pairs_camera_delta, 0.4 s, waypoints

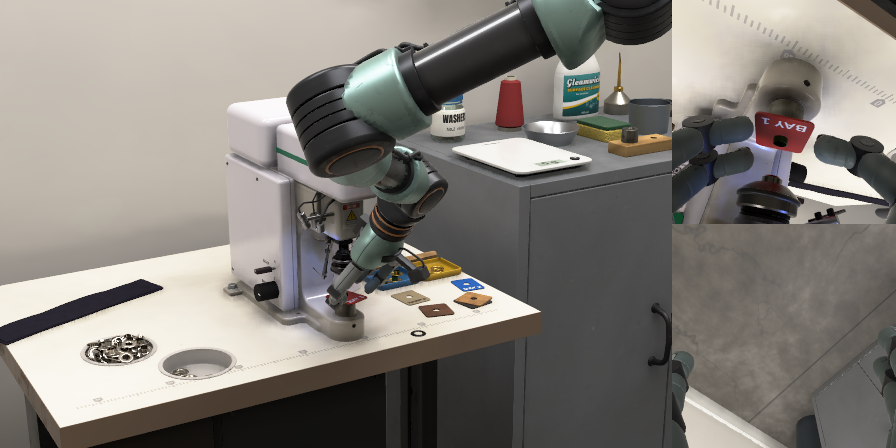R 889 87 1516, 2 96 29, -96 -6 28, 126, tips 0 -75 146, 12 74 147, -12 74 147. L 22 102 1627, -34 67 66, -61 38 -69, 38, tips 0 28 130, 12 -27 130, -12 -27 130. Camera 646, -2 -96 -30

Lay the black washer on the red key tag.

R: position x=+0 y=+0 z=+0 rotation rx=+0.1 ry=+0.0 rz=+0.0 | L: position x=+39 y=-1 z=-28 rotation rx=-2.9 ry=+4.4 rz=+1.2 thumb thumb_x=+0 thumb_y=+0 thumb_z=+0 index index_x=+0 index_y=+0 index_z=+0 middle middle_x=+0 middle_y=+0 middle_z=+0
